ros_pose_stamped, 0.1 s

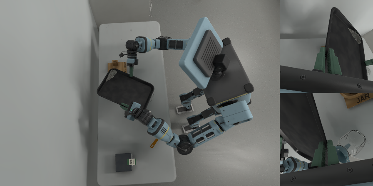R 561 -240 229, 24 74 -63, -32 -55 -77, 7. L 672 -7 297, 54 -67 -51, -61 -73 30, 8. Base. Camera 649 393 1562, -8 -34 -94, -97 25 -1
right_pose: {position: {x: 0.5612, y: -0.2405, z: 0.2287}, orientation: {x: -0.881, y: 0.201, z: -0.040, w: 0.427}}
right_gripper: {position: 0.0075}
left_pose: {position: {x: 0.6723, y: -0.0073, z: 0.2971}, orientation: {x: 0.838, y: -0.228, z: 0.402, w: 0.289}}
left_gripper: {position: 0.0076}
base: {forward: 0.0000, left: 0.0000, turn_left: 0.000}

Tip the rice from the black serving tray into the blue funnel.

right_pose: {position: {x: 0.5703, y: -0.2438, z: 0.2263}, orientation: {x: -0.888, y: 0.196, z: -0.053, w: 0.412}}
right_gripper: {position: 0.0001}
left_pose: {position: {x: 0.6813, y: -0.0097, z: 0.2855}, orientation: {x: 0.828, y: -0.224, z: 0.411, w: 0.309}}
left_gripper: {position: 0.0000}
